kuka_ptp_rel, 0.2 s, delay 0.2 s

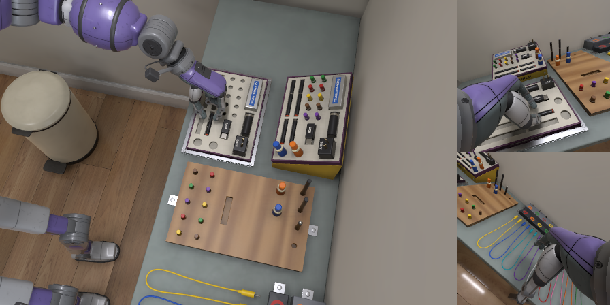R joints 24 33 -12 144 21 -103 33, 362 -192 130, -10 0 -99, 99 0 -10, 96, tips 15 -12 123, 21 106 124, 4 106 125, -13 107 122. L joints 27 57 -16 94 71 -40 8, 482 330 28, 1 -34 -94, -100 5 -3, 6, tips 15 -32 124, 16 -61 125, 6 -45 63, -10 -42 56. Torso joints 449. Base. Camera 572 -119 914, -4 37 -93, 100 7 -2

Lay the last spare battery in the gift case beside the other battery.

L: PTP_REL {A1 7.34, A2 -1.70, A3 -4.05, A4 3.59, A5 -8.47, A6 -7.67, A7 3.02}
L: GRIP(7.8)
L: SET_ring({ring_x 0.1, ring_y 0.9, ring_z 3.5})
